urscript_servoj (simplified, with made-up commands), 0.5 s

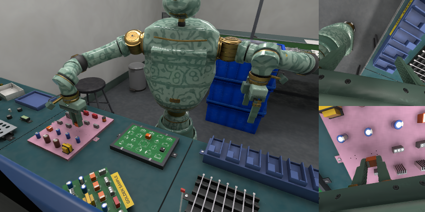R joints 60 61 -47 99 116 -123 86, 486 -388 47, 0 0 -100, -23 -97 0, 21. L joints 97 69 -73 122 144 -130 12, 405 311 171, -1 0 -100, 100 1 -1, 110. Torso joints 285. Base. Camera 1070 102 574, -82 -17 -54, -21 98 2
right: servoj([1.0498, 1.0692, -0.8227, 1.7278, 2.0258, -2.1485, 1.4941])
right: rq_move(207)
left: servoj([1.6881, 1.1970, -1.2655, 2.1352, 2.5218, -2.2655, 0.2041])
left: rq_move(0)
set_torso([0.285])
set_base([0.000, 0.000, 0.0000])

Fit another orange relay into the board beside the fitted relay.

right: servoj([1.2107, 0.9492, -0.9627, 1.8732, 2.1560, -2.2744, 1.8607])
right: rq_move(220)
set_base([0.000, 0.000, -0.0001])
